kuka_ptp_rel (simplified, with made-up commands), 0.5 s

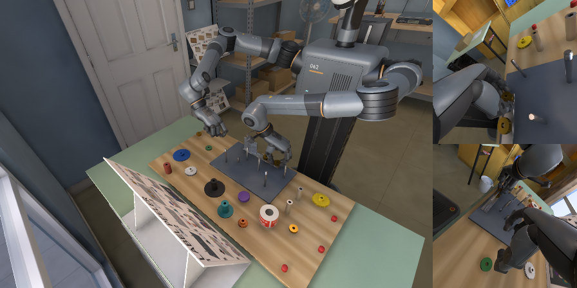R joints 86 84 -89 98 138 -64 -74, 537 -267 100, 0 -1 -100, -2 100 -1, 26, tips 17 17 109, 27 75 111, 6 43 75, -13 40 67. L joints 95 24 -91 93 111 -106 -155, 451 -4 45, 0 0 -100, 48 -88 0, 19, tips 18 -29 123, 25 -65 124, 6 -63 125, -14 -42 56. Torso joints 606. Base. Camera 1032 288 662, -52 -57 -64, -70 71 -6

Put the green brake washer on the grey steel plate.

R: PTP_REL {A1 -2.10, A2 -0.10, A3 -0.60, A4 -1.23, A5 -0.59, A6 3.15, A7 1.12}
R: GRIP(25.5)
R: SET_thumb({thumb_x 0.1, thumb_y 1.2, thumb_z -0.2})
R: SET_index({index_x 0.0, index_y -1.7, index_z 0.1})
R: SET_middle({middle_x 0.0, middle_y -0.1, middle_z -1.0})
R: SET_ring({ring_x 0.0, ring_y 0.0, ring_z -0.9})
L: PTP_REL {A1 -1.48, A2 1.23, A3 1.98, A4 -4.26, A5 6.91, A6 1.69, A7 12.40}
L: GRIP(27.1)
L: SET_thumb({thumb_x -0.5, thumb_y 10.0, thumb_z 1.1})
L: SET_index({index_x 0.1, index_y -6.5, index_z 0.7})
L: SET_middle({middle_x 0.0, middle_y -8.5, middle_z 1.3})
SET_torso({t1 -1.3})
